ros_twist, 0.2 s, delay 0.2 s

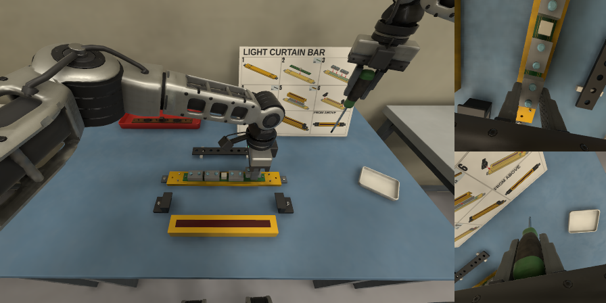R 526 -361 227, 0 0 -100, -48 -88 0, 29. L 409 -92 51, 0 0 -100, 100 -4 0, 27. Base. Head -2 49. Camera 119 -3 470, 66 -3 -75, -4 -100 0

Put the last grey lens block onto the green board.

right_twist: {linear: {x: 0.000, y: 0.000, z: 0.000}, angular: {x: 0.00, y: 0.00, z: 0.00}}
right_gripper: {position: 0.019}
left_twist: {linear: {x: 0.001, y: 0.000, z: -0.006}, angular: {x: 0.00, y: 0.00, z: 0.00}}
left_gripper: {position: 0.017}
cmd_vel: {linear: {x: 0.000, y: 0.000}, angular: {z: 0.00}}
head: {pan: 0.00, tilt: 0.00}
